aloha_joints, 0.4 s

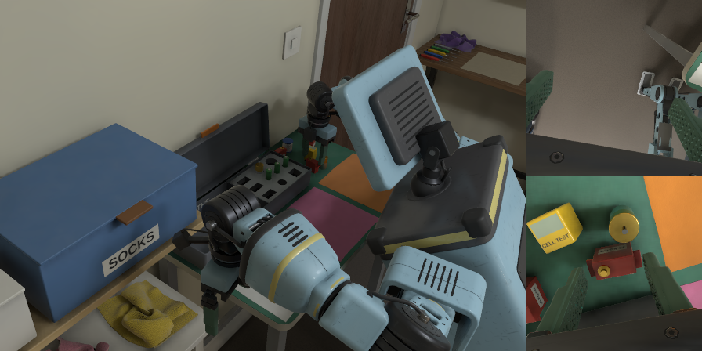R joints 134 58 -86 101 -84 99 -29, 531 -326 53, 0 0 -100, -96 28 0, 54. L joints 40 125 14 102 129 -97 18, 404 450 232, 0 0 -100, 0 -100 0, 110. Torso joints 245. Base. Camera 112 1002 966, 33 -74 -59, -90 -44 6
[0.699, 2.189, 0.242, 1.775, 2.243, -1.699, 0.309, 1.00, 2.338, 1.006, -1.500, 1.771, -1.469, 1.729, -0.512, 0.49, 0.245, 0.000, 0.000, 0.000]

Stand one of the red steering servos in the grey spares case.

[0.700, 2.189, 0.242, 1.775, 2.243, -1.699, 0.309, 1.00, 2.318, 1.010, -1.505, 1.779, -1.484, 1.709, -0.511, 0.49, 0.245, 0.000, 0.000, 0.000]
